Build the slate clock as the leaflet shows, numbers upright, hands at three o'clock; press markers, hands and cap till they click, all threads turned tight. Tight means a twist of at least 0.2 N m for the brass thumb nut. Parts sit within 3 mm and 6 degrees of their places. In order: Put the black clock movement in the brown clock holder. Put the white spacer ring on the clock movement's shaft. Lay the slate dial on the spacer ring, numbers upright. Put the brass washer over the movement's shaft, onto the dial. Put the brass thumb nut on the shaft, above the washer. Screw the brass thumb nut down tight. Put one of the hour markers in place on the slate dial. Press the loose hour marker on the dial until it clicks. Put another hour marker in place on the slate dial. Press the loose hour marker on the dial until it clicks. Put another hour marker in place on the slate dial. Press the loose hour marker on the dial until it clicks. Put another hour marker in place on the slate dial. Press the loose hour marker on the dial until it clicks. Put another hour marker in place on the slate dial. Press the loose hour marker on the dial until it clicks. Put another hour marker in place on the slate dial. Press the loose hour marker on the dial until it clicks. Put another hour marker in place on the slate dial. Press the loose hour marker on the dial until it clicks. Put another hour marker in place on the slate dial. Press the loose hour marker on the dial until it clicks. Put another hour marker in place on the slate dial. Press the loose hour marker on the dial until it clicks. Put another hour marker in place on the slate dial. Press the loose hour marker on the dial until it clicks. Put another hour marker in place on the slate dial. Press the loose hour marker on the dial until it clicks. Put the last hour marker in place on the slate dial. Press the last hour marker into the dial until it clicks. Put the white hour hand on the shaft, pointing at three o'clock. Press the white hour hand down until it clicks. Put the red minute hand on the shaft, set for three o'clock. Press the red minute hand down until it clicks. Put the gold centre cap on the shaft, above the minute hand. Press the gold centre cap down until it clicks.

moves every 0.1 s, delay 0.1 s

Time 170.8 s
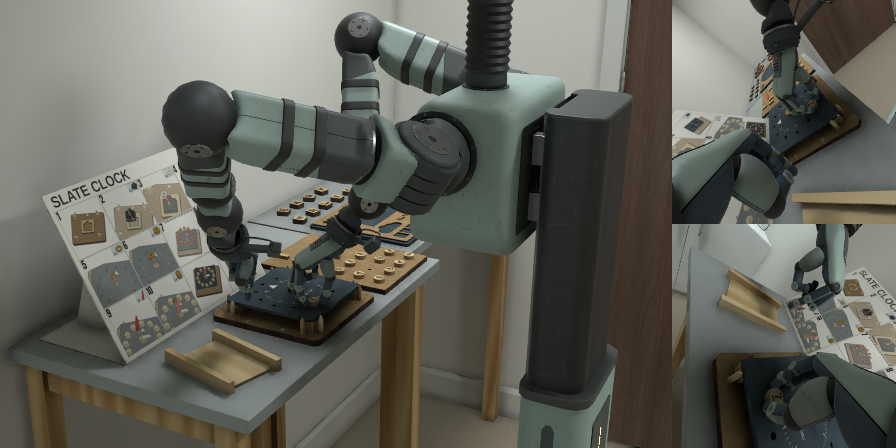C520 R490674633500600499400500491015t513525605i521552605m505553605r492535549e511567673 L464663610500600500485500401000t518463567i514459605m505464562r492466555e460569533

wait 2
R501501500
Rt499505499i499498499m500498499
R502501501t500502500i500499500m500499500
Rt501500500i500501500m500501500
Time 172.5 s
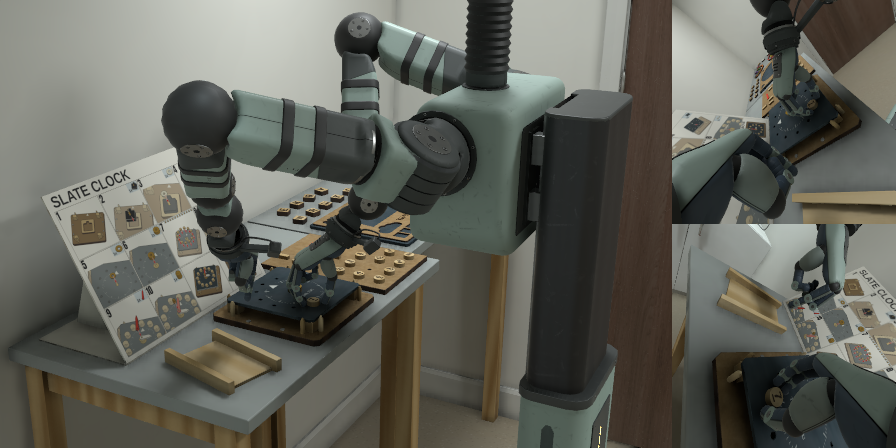C520 R490674634500600500400500491026t513519604i520559606m505557605r492535549e512567673 L464663611500600500485500401000t518463567i514459605m505464562r492466555e460569533

R503481502500496500500i500502500r500499504
R508481508500490500500i500499500r500499504
R511484514500484500500r500500503 L502499501
R514490518499481500500m501501501r500500502 L508499507
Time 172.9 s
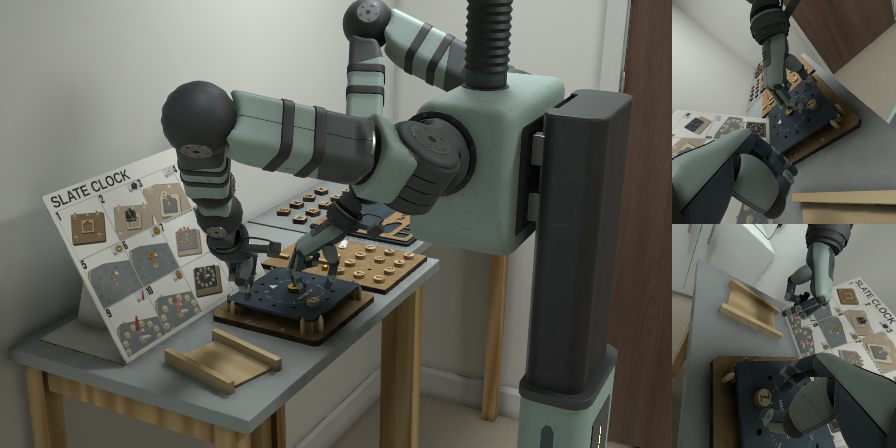C520 R491667635500600500401500483030t513517604i520561606m505560605r492534553e517560678 L464663610500600500485500401000t518463567i514459605m505464562r492466555e460569533

R516495520499481500500 L514500512
R517498520500481500500e539513549 L520500517
R517499520500480500500e539512540 L526499521
R517499520500480500500 L533499527
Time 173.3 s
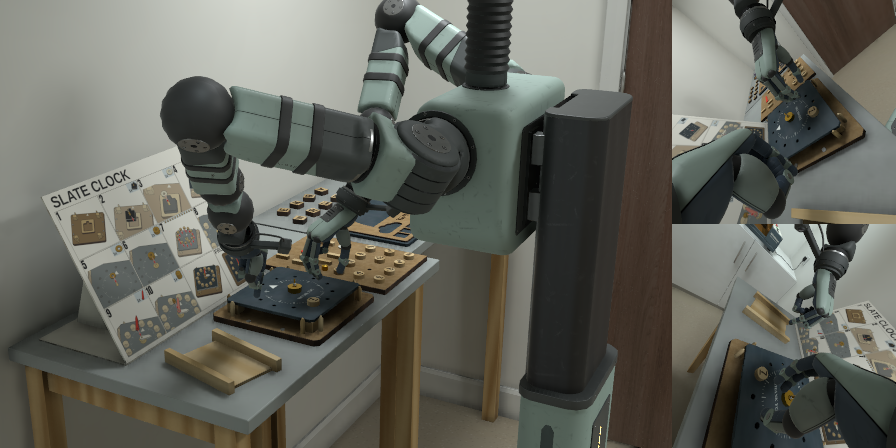C520 R497664643500600500410500456030t512518604i520560606m506561606r492534555e532563701 L469663615500600500485500401000t518463567i514459605m505464562r492466555e459569538

R516499520500480501500 L537500531e494500543
R515500521500481500500 L536501530e496502544
R515500521500481500500 L532501526e499502541
R516500520500481500500 L523505519
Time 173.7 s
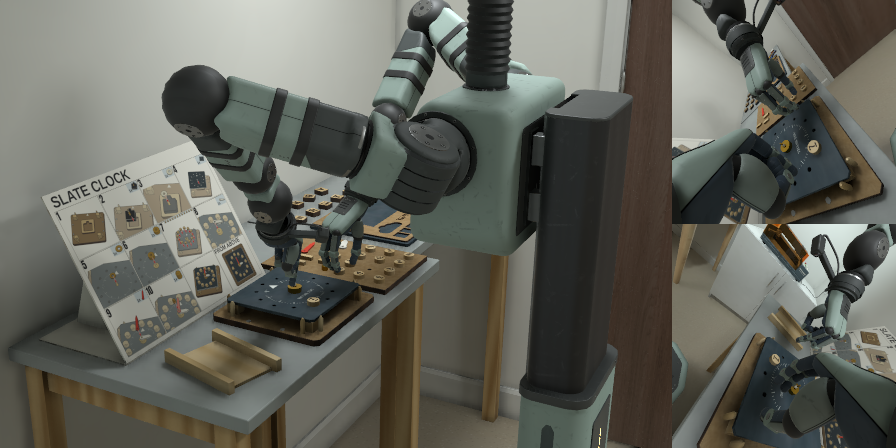C520 R504664653500600500427499432030t512518604i520560606m506561606r492534555e547565712 L483663628500600500485500401000t518463567i514459605m505464562r492466555e456569555

R516500520500481500500 L516509512
R516499519500481500500 L508506505
R515499519500481500500
R515500519500481500500
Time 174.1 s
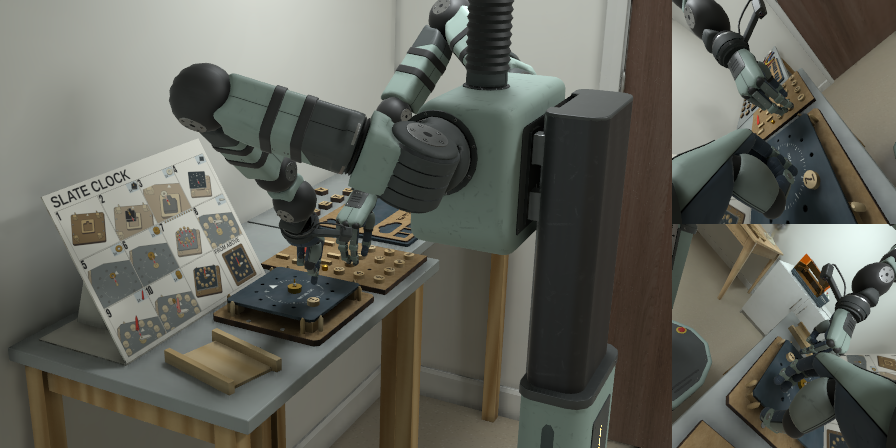C520 R510664662499600499450499414030t512518604i520560606m506561606r492534555e557564716 L490666634500600500485500401000t518463567i514459605m505464562r492466555e456570566

R515500519501481499500
R515503519501481499500
R514507518500481500500
R512514514500481500500
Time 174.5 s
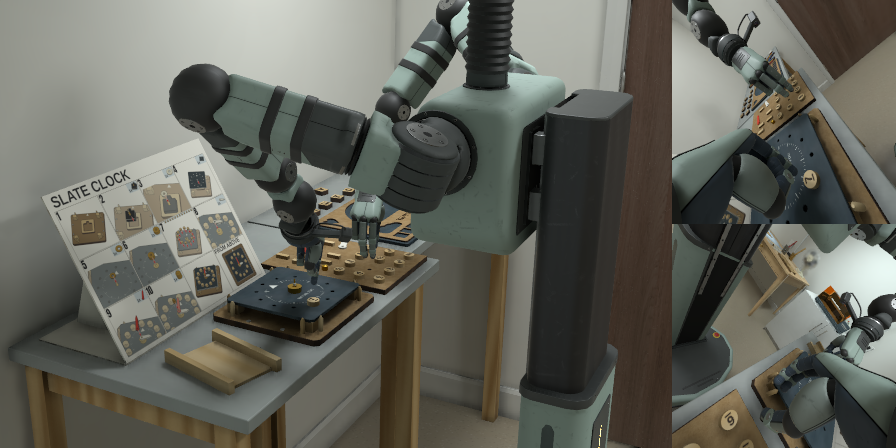C520 R517665671500600500477500403030t512518604i520560606m506561606r492534555e559562715 L490666634500600500485500401000t518463567i514459605m505464562r492466555e456571566

R509519510500481500500
R505520505500483500500
R502518501501487500500
R501511499501493500500 L501499499
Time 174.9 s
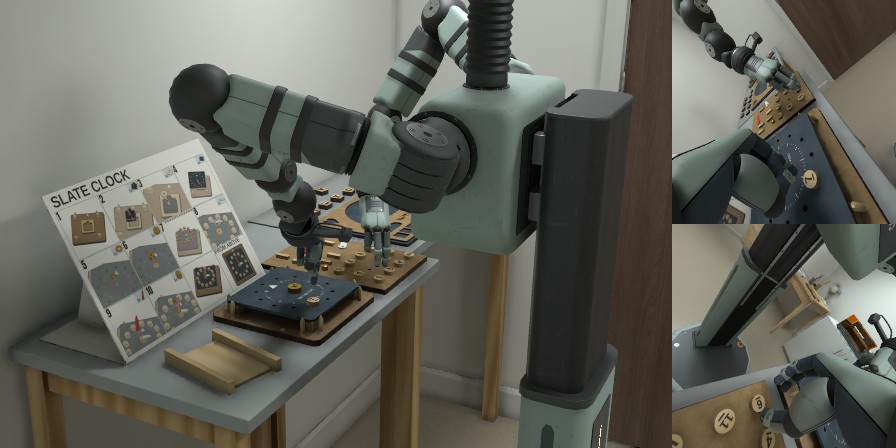C520 R520672676500600499505499400030t512518604i520560606m506561606r492534555e551565714 L490666634500600500485500401000t518463567i514459605m505464562r492466555e456571566

hold
hold
R501499499500500500500
hold
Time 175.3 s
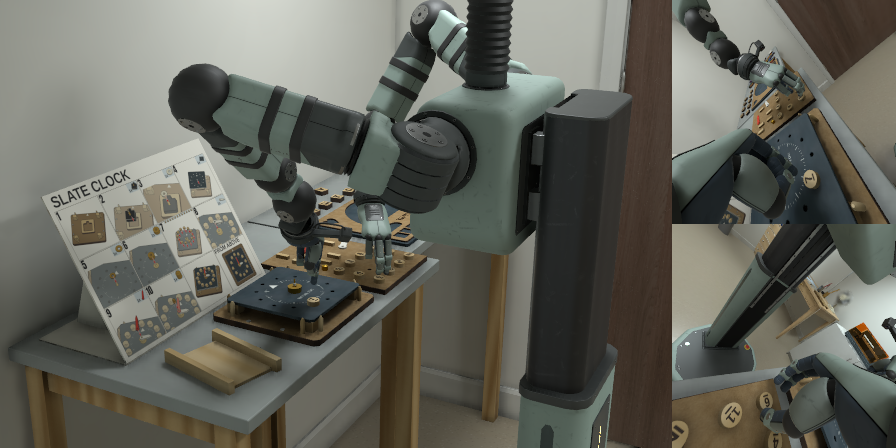C520 R521675676500600500511500401030t512518604i520560606m506561606r492534555e548566713 L490666634500600500485500401000t518463567i514459605m505464562r492466555e456570566

hold
hold
L500500498
R500500498
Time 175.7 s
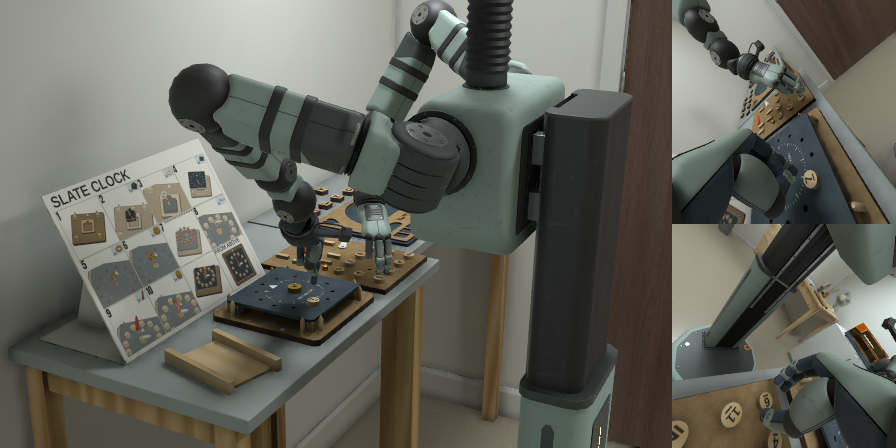C520 R520675676500600500511500401030t512518604i520560606m506561606r492534555e547566713 L490666634500600500485500401000t518463567i514459605m505464562r492466555e456570566

L500500498
hold
hold
hold
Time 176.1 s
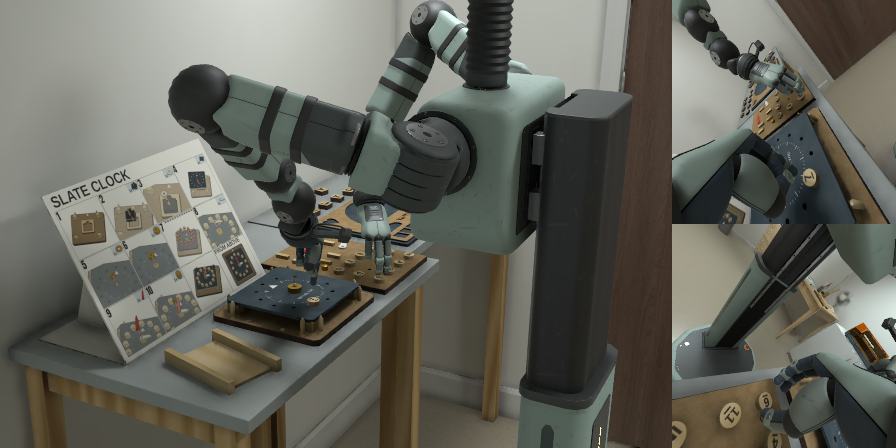C520 R520675676500600500511500401030t512518604i520560606m506561606r492534555e547566712 L490666634500600500485500401000t518463567i514459605m505464562r492466555e456571565

R500505499 L501509498
R500510499 L502517497
R500511499 L501516498
R500509499 L500512499
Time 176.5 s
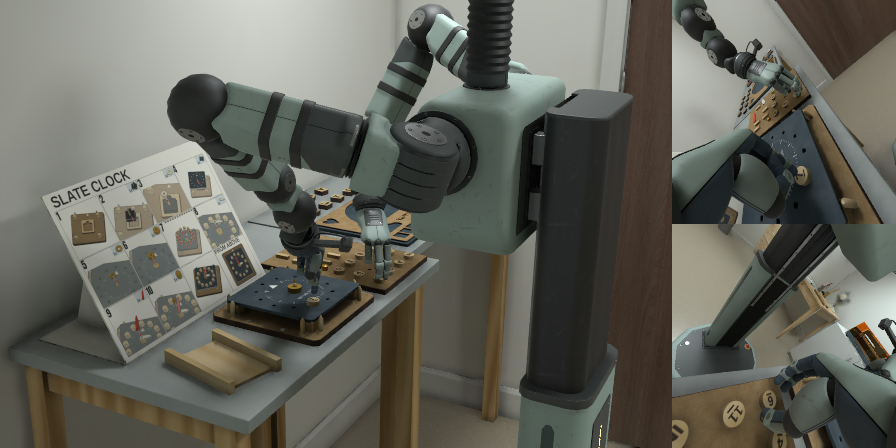C520 R520678676500600500511500401030t512518604i520560606m506561606r492534555e546568713 L491671633500600500485500401000t518463567i514459605m505464562r492466555e455574566

R501506499 L501511499
R501504499 L501511498
L501511496
hold
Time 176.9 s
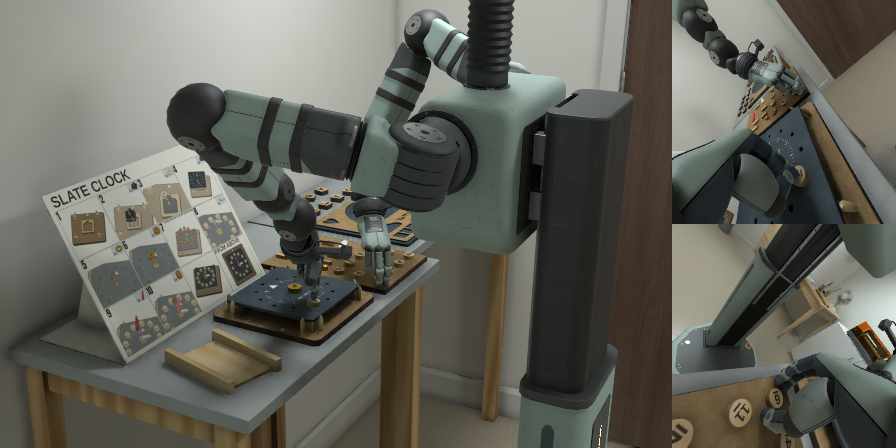C520 R520681676500600500511500401030t512518604i520560606m506561605r492534555e544571713 L490673634500600501486501401000t518463567i515464603m505464562r492466555e455577567

Rt500501501i500496500m500498500 Li499495502
R500500500t500504501i500493500m500494500 Li499494502
hold
Rt500506500i499494500m500494500 Li499493502
Rt500507499i500497499m500495499 Li499493503
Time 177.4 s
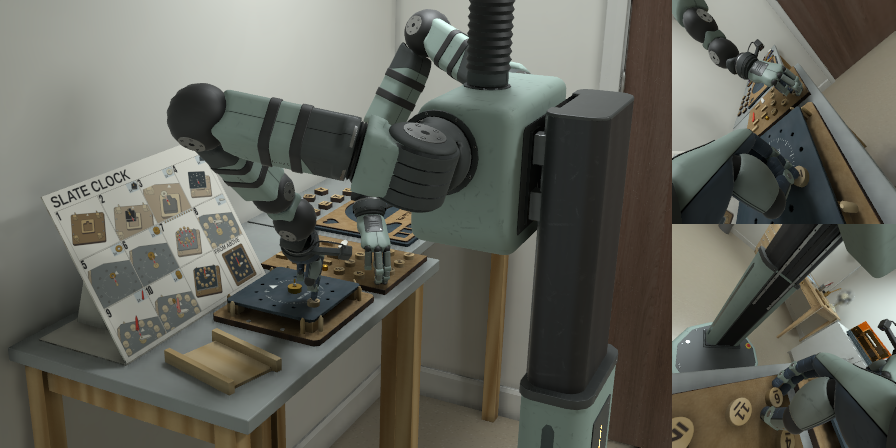C520 R520681676500600500511500401023t513519605i520554606m506556606r492534555e544571713 L490673635500600501486501401000t518463567i515464603m505464562r492466555e455577567

Rt500507499i500498499 Li499492503
Ri500496499m499498499
Rt501506498i499495499m499497499r500500498
Ri499496499 L501508496i499494502
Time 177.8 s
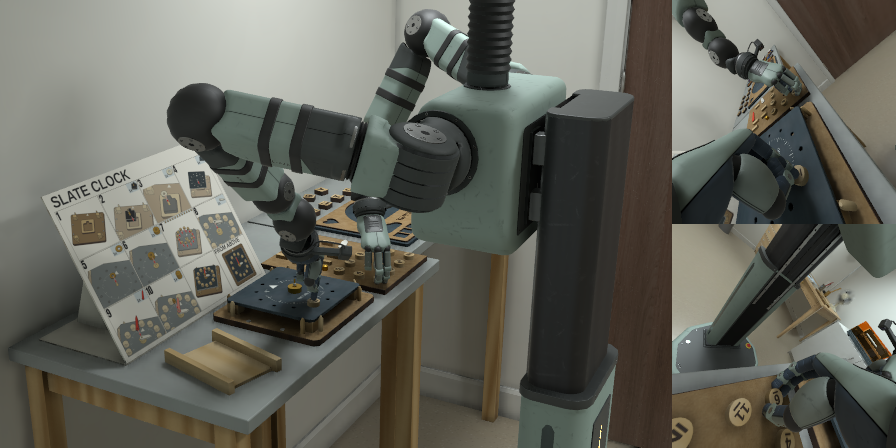C520 R520681676500600500511500401017t513523605i520552605m505553605r492534555e544571713 L490673634500600501486501401000t518463567i515463603m505464562r492466555e455577567

R500496499t500507498i499496499m500497499r500500497 L501502496i499493502
R500491499m500497499 L501495496i499493502
R501484499t500504499m500498499r500500498e509490501 L500487497i498492502
R501477498r500501498 L499480497i499495501
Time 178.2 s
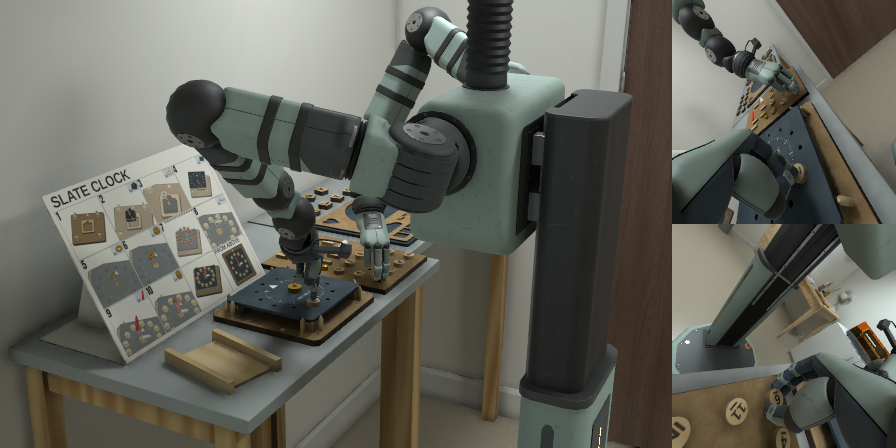C520 R520679676500600500511500401015t512524604i520551605m505553605r492534552e545569713 L490672633500600500485500401000t518463567i515460604m505464562r492466555e455576567

R496469492 L492479492i500499500
R490465484i500497499 L483482485i500501500
R481475471 L472489478i500499500e501495463
R474488460 L466495475i500499500e501501458
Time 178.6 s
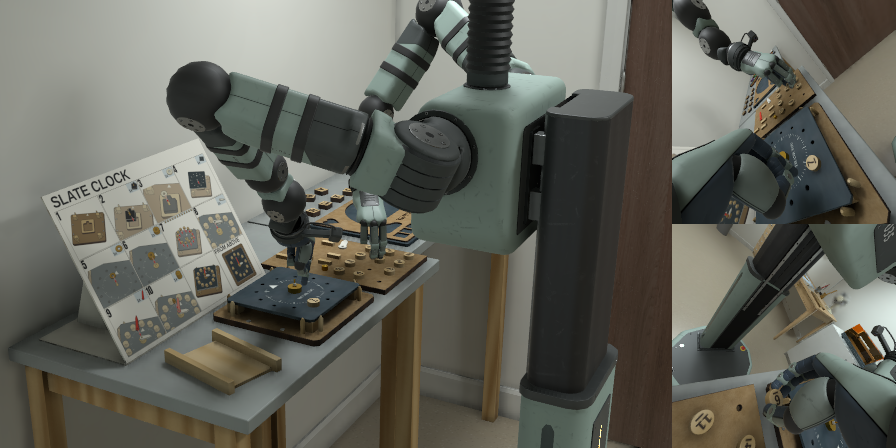C520 R517665671500600500511500401016t512523604i520551605m505553605r492535550e549561711 L485664629500600500485500401000t518463567i515461604m505464562r492466555e456569559

R470496455 L467499476
R470499455 L472500479
R472502457 L479500484
R475504460t501506499 L485499488
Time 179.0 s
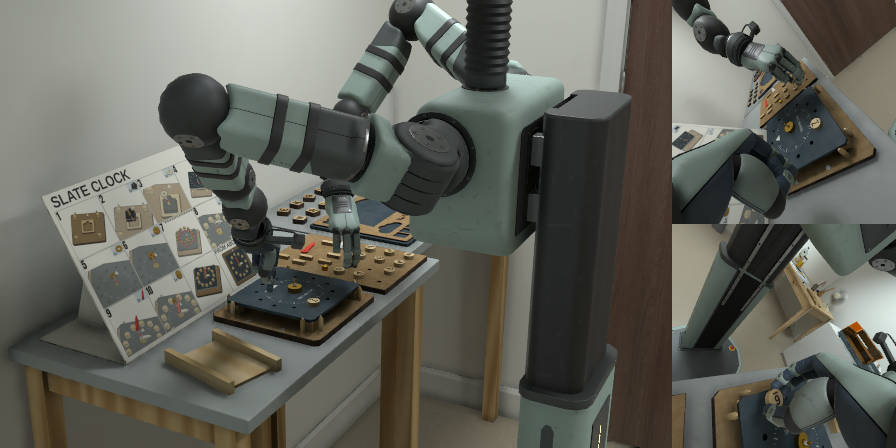C520 R504664652501600500511500401016t512523604i520551605m505553605r492535550e537561704 L471664619500600500485500401000t518463567i515460604m505464562r492466555e457569543

R481509470 L492499493
R488514481500500501500
R495515491t501505499
R500512498
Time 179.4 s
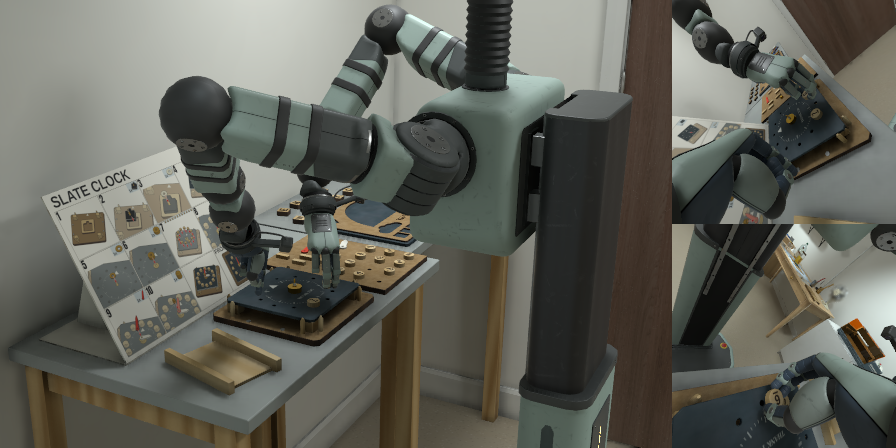C520 R496669640500600500511500401016t512523604i520551605m505553605r492535550e525567696 L468663617500600500485500401000t518463567i515460604m505464562r492466555e458569539

R501507500
R502502500
hold
hold
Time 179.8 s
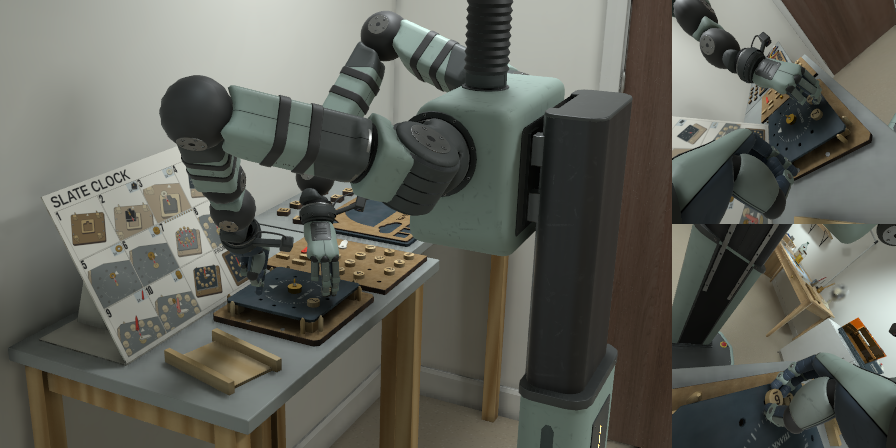C520 R496671640500600500511500401016t512523604i521551605m505553605r492535550e523569695 L468663617500600500485500401000t518463567i515460604m505464562r492466555e458569539

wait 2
R501500501
L502500501
R502500501
hold
L501499500
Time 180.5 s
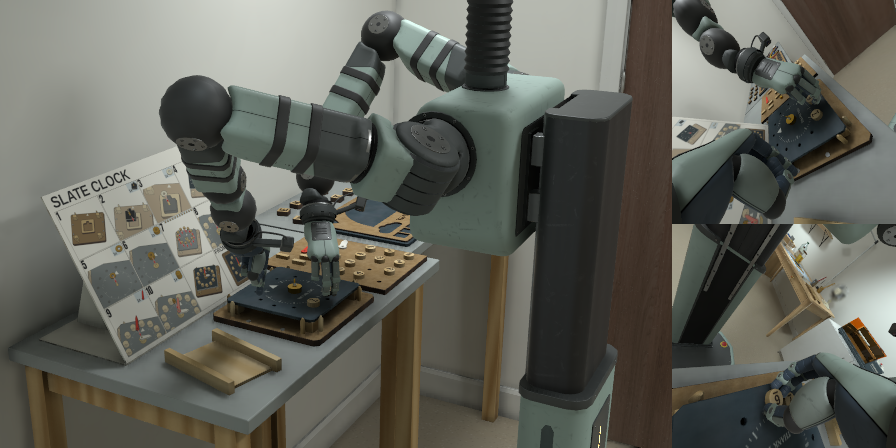C520 R496671640500600500511500401016t512523604i521551605m505553605r492535550e524569695 L468664617500600500485500401000t518463567i515460604m505464562r492466555e458569539

R501499500
R501500500500501500500
R500502500501504500500
R500504500501504500500
R501504500
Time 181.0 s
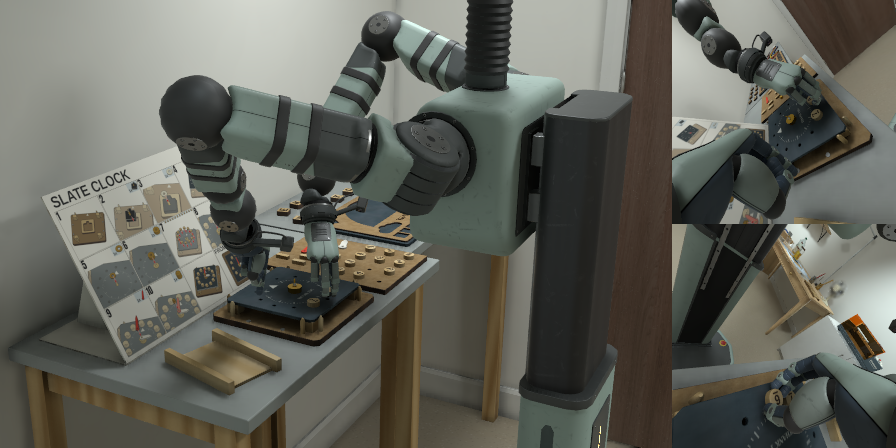C520 R496672640500600501508501400016t512523604i521551605m505553605r492535550e524570696 L468663617500600500485500401000t518463567i515460604m505464562r492466555e458569539

R501503500
hold
hold
R502499500e501503503
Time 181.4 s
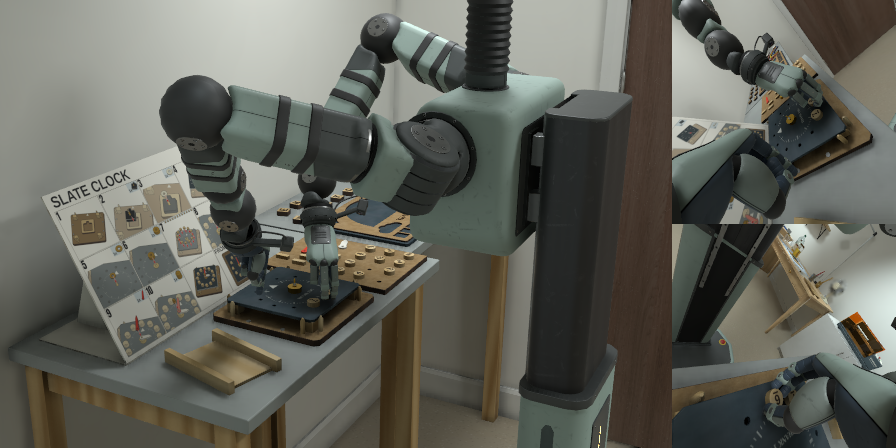C520 R496673640500600501507501400016t512523604i521551605m505553605r492535550e523571696 L468663617500600500485500401000t518463567i515460604m505464562r492466555e458569539

R501498500
R501498499
R501499499500501500500
R501501499
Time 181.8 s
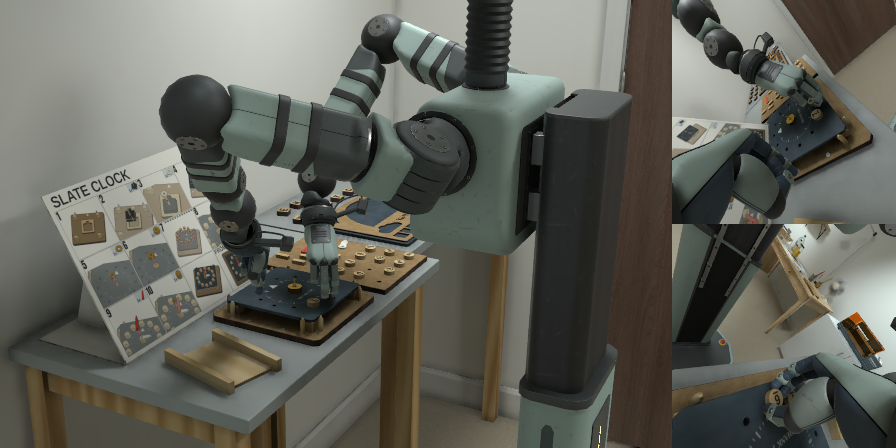C520 R496673640500600501507501400016t512523604i521551605m505553605r492535550e524571696 L468663617500600500485500401000t518463567i515460604m505464562r492466555e458569539

R501503500
R501503500
hold
hold
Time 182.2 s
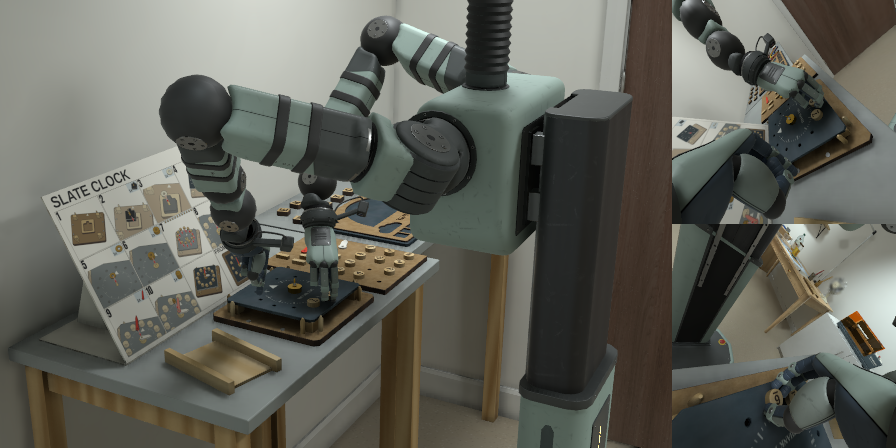C520 R496674640500600501506501400016t512523604i521551605m505553605r492535550e523572696 L468663617500600500485500401000t518463567i515460604m505464562r492466555e458569540

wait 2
R501501500
R501502500t500504500m500499500
Rt500501500i500499500
Rt500500499i500501500m500501500
